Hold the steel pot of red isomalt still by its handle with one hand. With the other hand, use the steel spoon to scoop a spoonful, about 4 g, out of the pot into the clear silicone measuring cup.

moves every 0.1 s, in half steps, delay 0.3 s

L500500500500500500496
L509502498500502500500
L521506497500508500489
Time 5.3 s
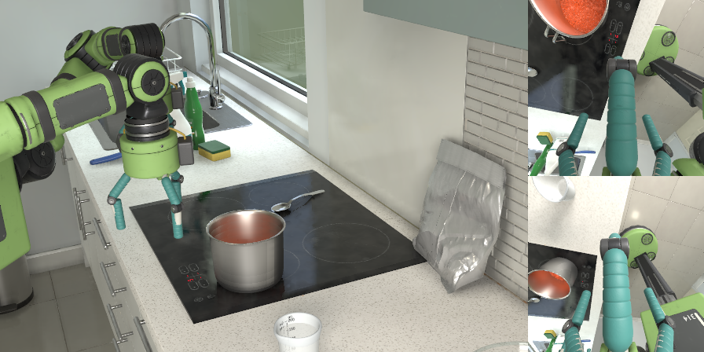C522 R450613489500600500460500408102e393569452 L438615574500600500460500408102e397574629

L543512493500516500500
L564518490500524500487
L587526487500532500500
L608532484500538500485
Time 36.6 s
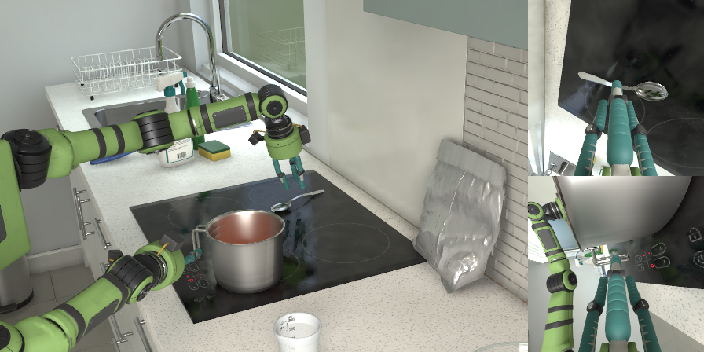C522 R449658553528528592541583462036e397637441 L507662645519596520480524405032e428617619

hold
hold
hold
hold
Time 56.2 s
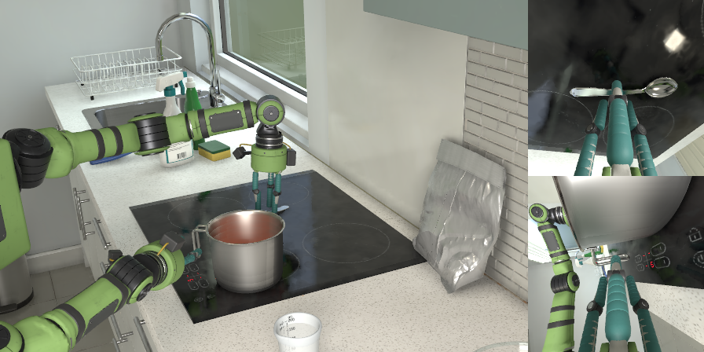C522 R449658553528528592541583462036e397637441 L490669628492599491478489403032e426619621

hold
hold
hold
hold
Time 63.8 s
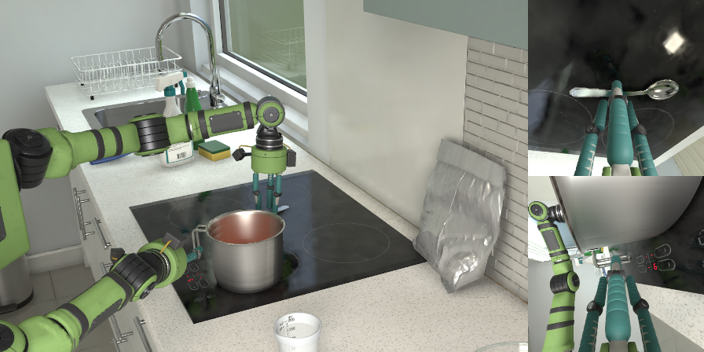C522 R450658556526528592541583463036e397638443 L490670628492599491482490402032e426619621

R508508528
hold
hold
L500500500500500500468
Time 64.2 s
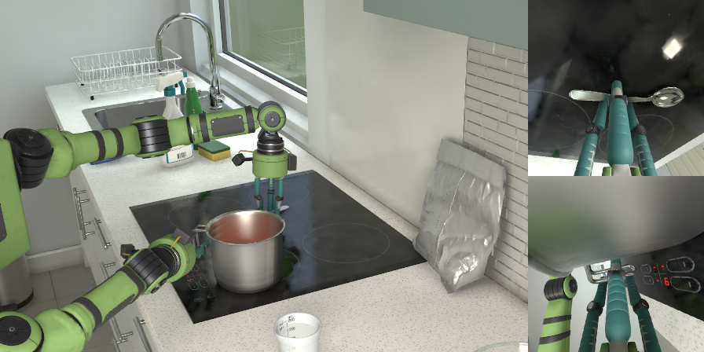C522 R452661565525528593542583464036e399642453 L491673629493599490488489401032e426620621

hold
hold
R500500502
R500500500500500500464
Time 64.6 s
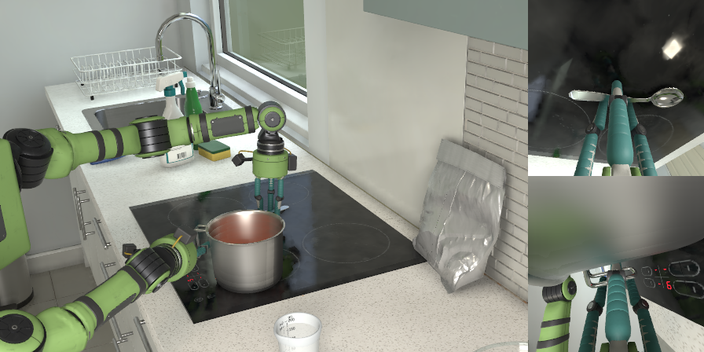C522 R453661566525528593542583464036e399642455 L491673628493599490488489401028e426620621

hold
R500500500
hold
hold
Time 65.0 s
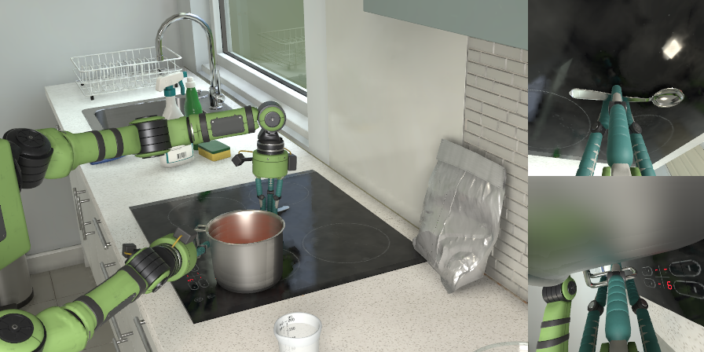C522 R452661566525528593542583464025e399642455 L491673628493599490488489401018e426620621

hold
hold
hold
hold
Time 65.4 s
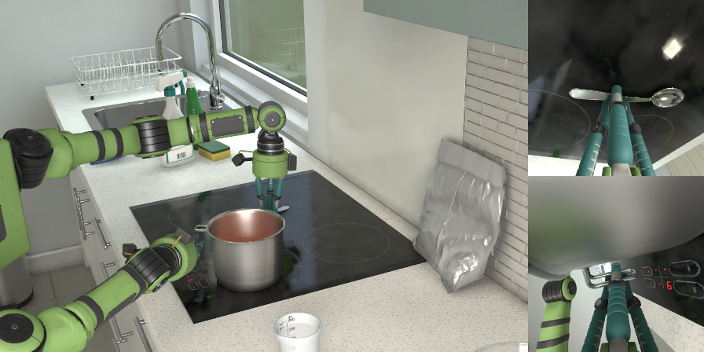C522 R453661566525528593542583464012e399642455 L491673629493599490488489401018e426620621

hold
hold
hold
L500484500
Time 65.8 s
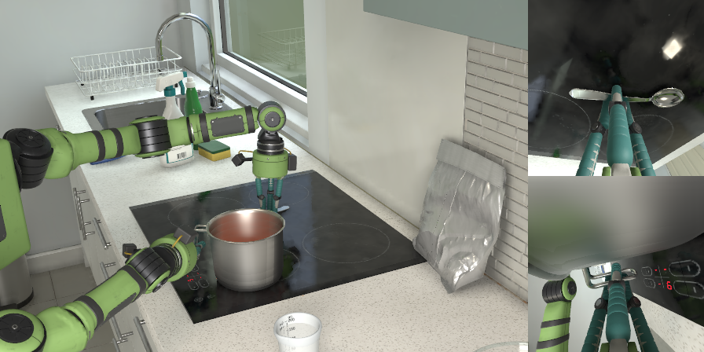C522 R453661566525528593542583464012e399642455 L491673629493599490488490401018e426620621

L500466498
L499436494
L498412483
L494388466
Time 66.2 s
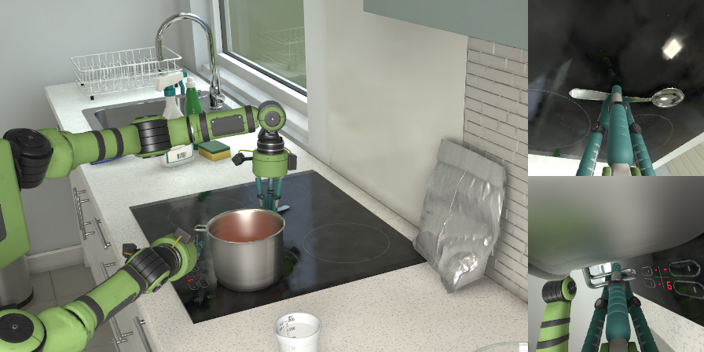C522 R453661566525528593542583464012e399642455 L491672628493599490488490401018e426620621

L492374445500502500500
L492372428503504497500e501460502
Re500502500 L493378414506508491500e497450503
L497396399515514481500e494454507
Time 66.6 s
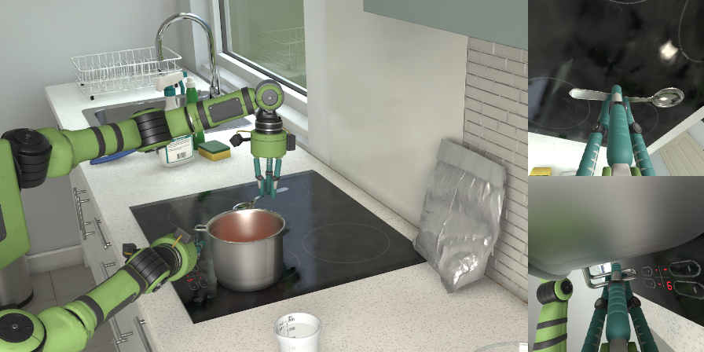C522 R453661566525528593542583464012e399642455 L490657625493599490488490401018e427616621

L502412384521520472500e498470501
L508432368529526464500
L512444359533532456500
L515452354536534453500
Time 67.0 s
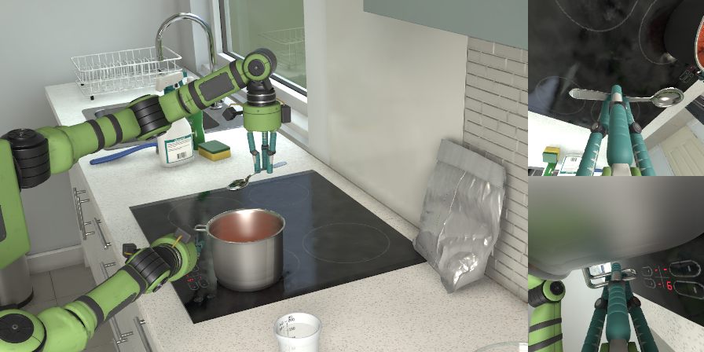C522 R453661566525528593542583464012e399642455 L490637610500600497482497402018e427609621

L517454354536536453500e539490458
L517458366533532456500e539482454
L512462384527528461500e532472458
L510470412521522470500e525472465
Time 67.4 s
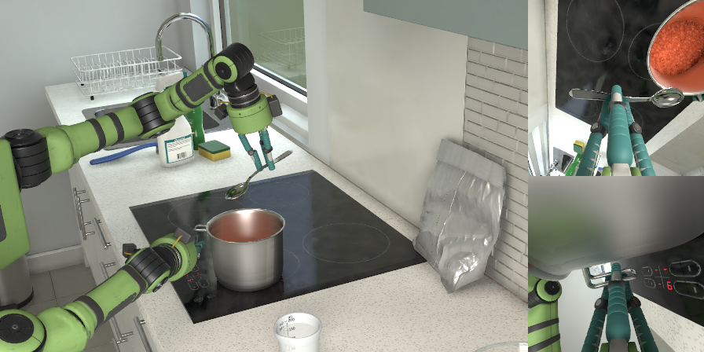C522 R453661566525528593542583464012e399642455 L491627587526596514468522408018e429607619

L506478438515516479500
L504488464509510488500
hold
hold
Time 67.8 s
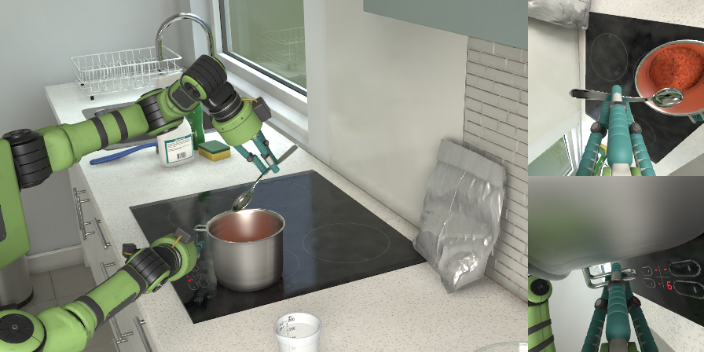C522 R452661566525528593542583464012e399642455 L493621568549584523461544419018e435603611

hold
L500500500
hold
hold
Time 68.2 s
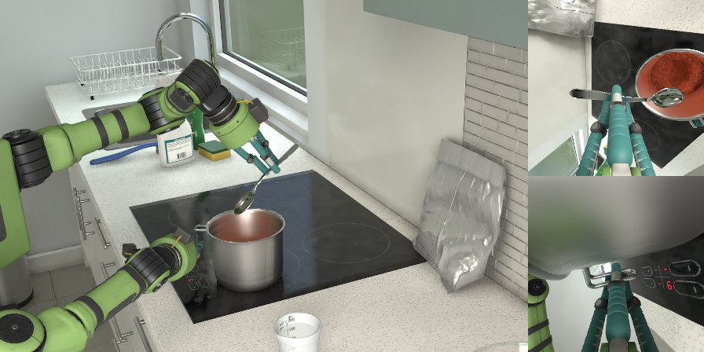C522 R452661566525528593542583464012e399642455 L494620565553582523461548421018e436602609

hold
hold
hold
hold
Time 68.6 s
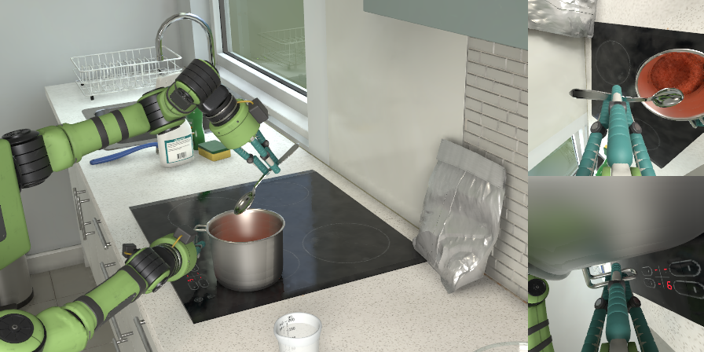C522 R452661566525528593542583464012e399642455 L494620565552582523460548421018e436602609

hold
hold
hold
hold
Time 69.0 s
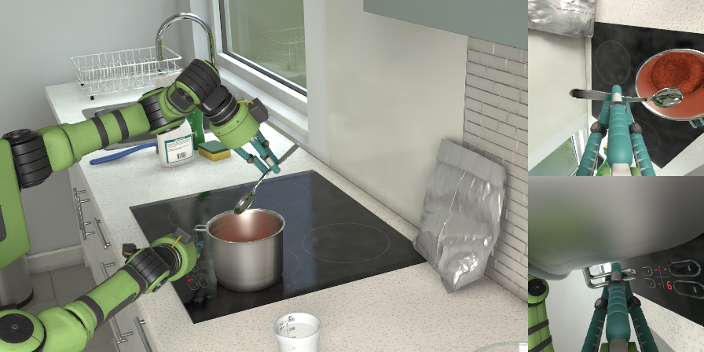C522 R452661566525528593542583464012e399642455 L494620565552582523460548421018e436602609

hold
hold
hold
hold
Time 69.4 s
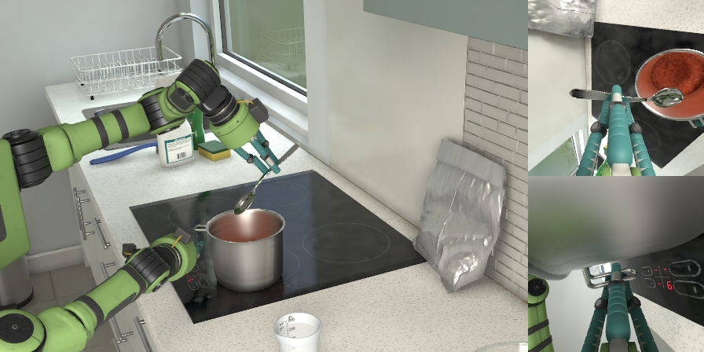C522 R452661566525528593542583464012e399642455 L494620565552582523460548421018e436602609

hold
hold
hold
hold
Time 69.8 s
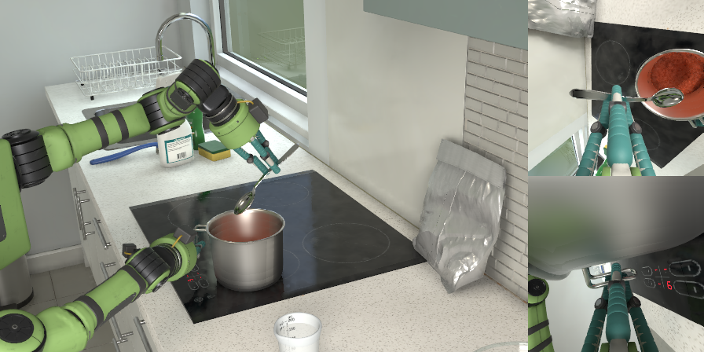C522 R452661566525528593542583464012e399642455 L494620565552582523460548421018e436602609

hold
hold
hold
hold
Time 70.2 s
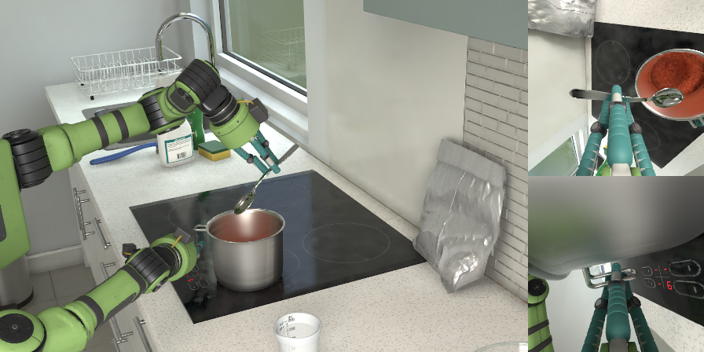C522 R452661566525528593542583464012e399642455 L494620565552582523460548421018e436602609

hold
hold
hold
hold
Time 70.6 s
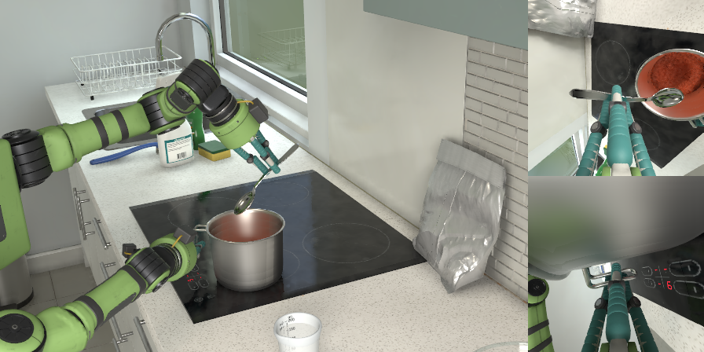C522 R452661566525528593542583464012e399642455 L494620565552582523460548421018e436602609

hold
hold
hold
hold
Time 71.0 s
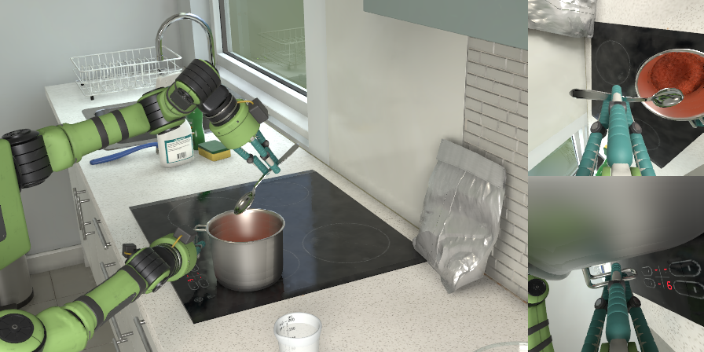C522 R452661566525528593542583464012e399642455 L494620565552582523460548421018e436602609

hold
hold
L500502500500500498500
L498512500502500492500
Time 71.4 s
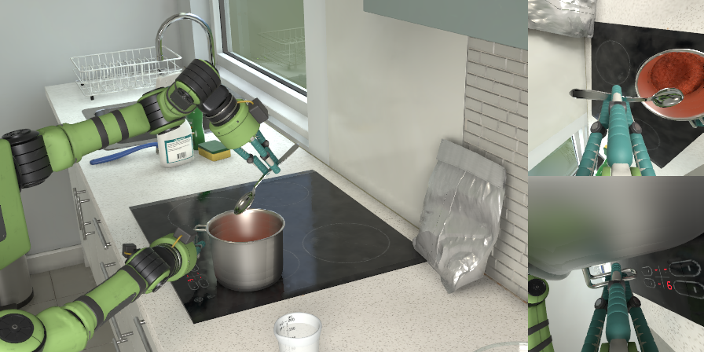C522 R452661566525528593542583464012e399642455 L494620565552582523460548421017e436602609

L496528501504502484500
L493548503508502473500
L491560502511504463500
L487570501511504460500
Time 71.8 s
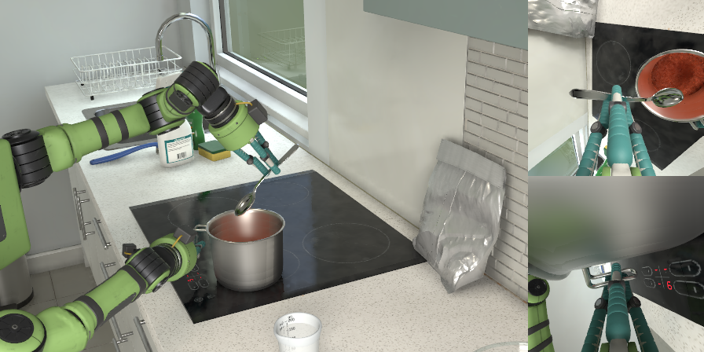C522 R452661566525528593542583464012e399642455 L494621565554581524462549422017e436602610

L487572501511506460500
L490570500509504469500
L494568501507504479500
L498566500505502487500
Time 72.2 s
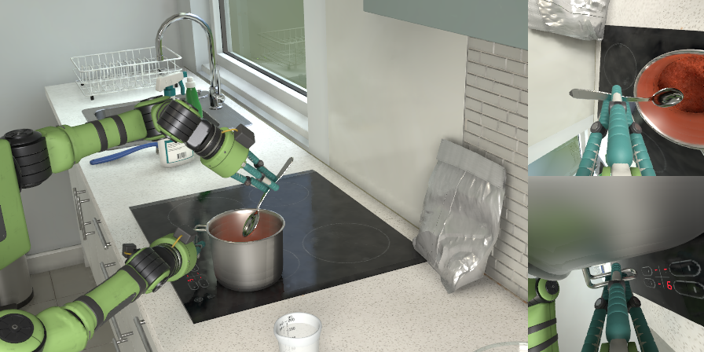C522 R452661566525528593542583464012e399642455 L492631565570566527472560426017e433608615

L500562500
L498552500497500503500
L493538496492500515500
L487528495488500526500
